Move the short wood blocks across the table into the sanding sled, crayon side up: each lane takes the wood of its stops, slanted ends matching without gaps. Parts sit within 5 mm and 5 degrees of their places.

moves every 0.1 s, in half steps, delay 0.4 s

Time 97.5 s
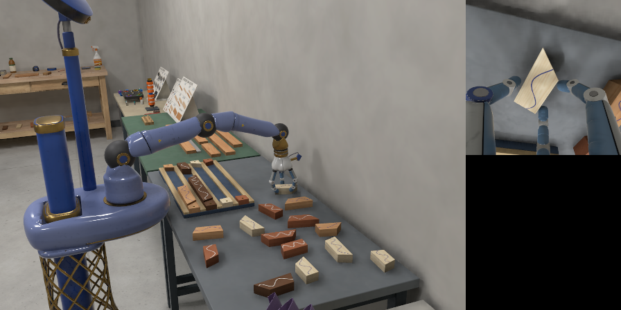C519 R544692716506600503500503400062t500451647i529517647m471517647e465612687

R500500500t500504501i498499501m502498501
Rt500505501i497499501m502499501
Rm502498501
Rt500507500i497498500m503498500
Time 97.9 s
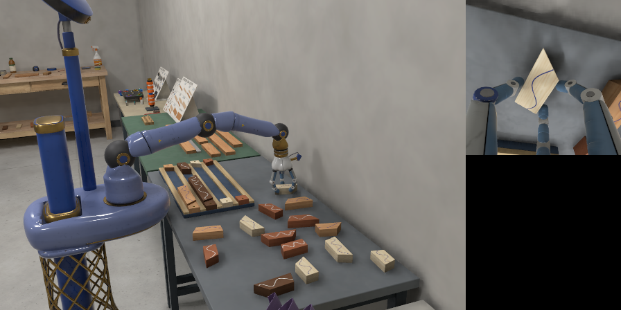C519 R544692717507600503500503400054t500456649i527515648m473515648e465612687

Ri496497500m503497500
Ri497496499
hold
R500498500i499496499m501497499
R500488500
R500476500
R500456500
R498440501
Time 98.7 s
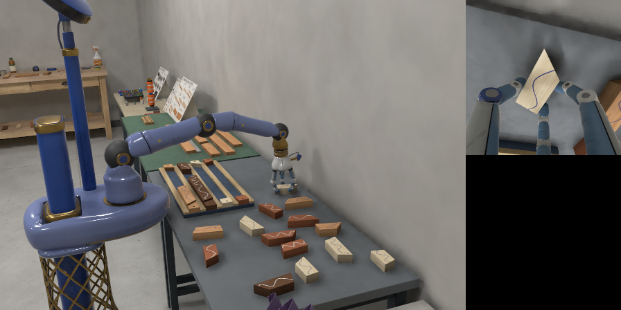C519 R544692717507600503500503400049t500459651i524515650m476515650e465612687

R488436507500494500500
R473440518500484500500
R450454535498472500500
R428468550498458501500
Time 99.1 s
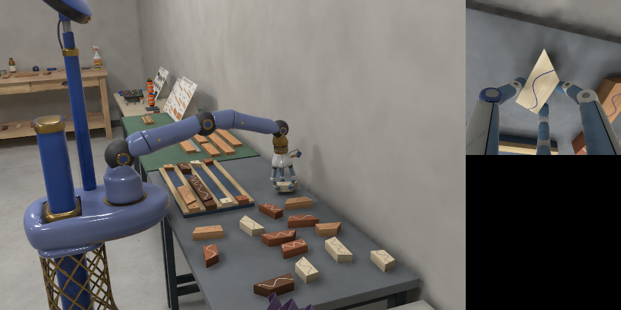C519 R544689717506600503500503400050t500459651i524515650m475515650e465610687

R408480564497446503500
R398488574497440503500e450436519
R392494579498436501500e453444517
R393496577498436501500
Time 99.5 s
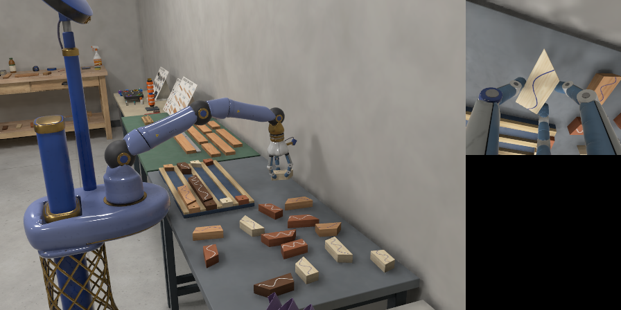C519 R540676719507600504509503400050t500459651i524515650m475515650e460598688

R391498576497436503500
R391502576499436504500
R390504578499436504500
R392506579500438502500
